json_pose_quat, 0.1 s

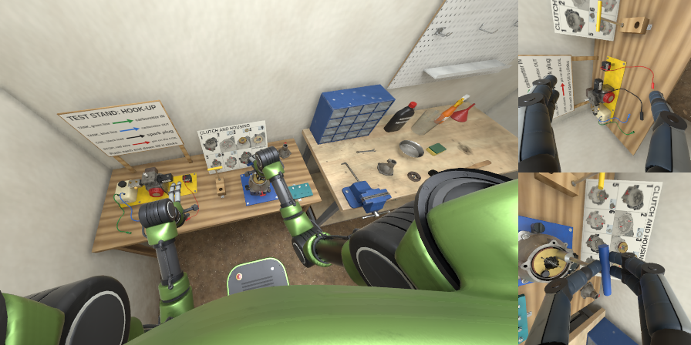R 602 -86 1108, 73 25 -63, 59 23 77, 7, tips 0 -12 144, 12 13 146, -12 12 146. L 447 247 1147, 76 5 -64, -64 -4 -76, 126, tips 0 75 145, 12 -74 147, -12 -74 147. Base. Head -12 58. Camera 100 -14 1834, 52 -11 -85, -21 -98 0
{"right": {"position": [0.602, -0.086, 1.108], "rotation": [0.252, 0.517, 0.741, 0.346], "gripper": 0.007, "thumb": [0.000, -0.012, 0.144], "index": [0.012, 0.013, 0.146], "middle": [-0.012, 0.012, 0.146]}, "left": {"position": [0.447, 0.247, 1.147], "rotation": [0.308, -0.663, 0.619, -0.288], "gripper": 0.126, "thumb": [0.000, 0.075, 0.145], "index": [0.012, -0.074, 0.147], "middle": [-0.012, -0.074, 0.147]}, "base": [0.000, 0.000, 0.000], "head": [-0.208, 1.014]}

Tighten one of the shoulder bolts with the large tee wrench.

{"right": {"position": [0.604, -0.084, 1.105], "rotation": [0.302, 0.617, 0.659, 0.307], "gripper": 0.000, "thumb": [0.000, 0.012, 0.131], "index": [0.012, -0.009, 0.135], "middle": [-0.012, -0.009, 0.136]}}
